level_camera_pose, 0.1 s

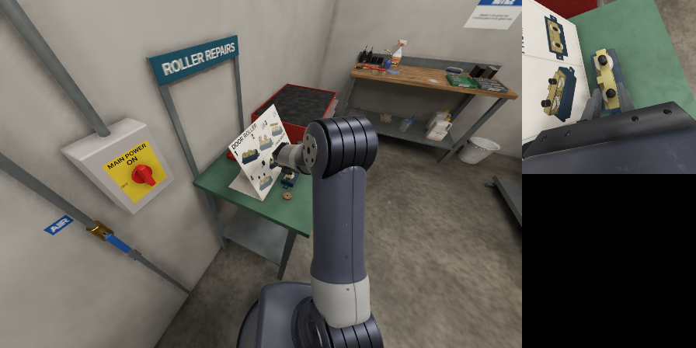R 145 583 601, 28 82 50, 89 -2 -46, 29. Base. Camera 669, 0 72 70, 100 0 0
R536646400528582550589498454029 B500500500

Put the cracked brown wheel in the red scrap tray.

R535643395528581551589499454060
